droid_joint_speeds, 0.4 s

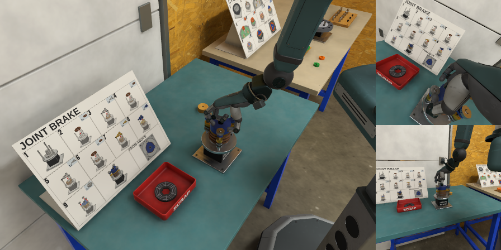R joints -75 45 126 -31 28, 162 484 171, -24 18 -95, 60 80 0, 24, tips 16 20 106, 17 74 108, 6 43 74. Torso joints 811. Base. Camera -464 643 790, 73 -7 -69, -10 -100 0

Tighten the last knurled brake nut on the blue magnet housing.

[0.03, -0.04, -0.02, 0.00, -0.45, 0.75, 0.000, 0.000, 0.000, 0.000, 0.000, 0.000, 0.000, 0.000, 0.000, 0.000, 0.000, 0.000, 0.000]
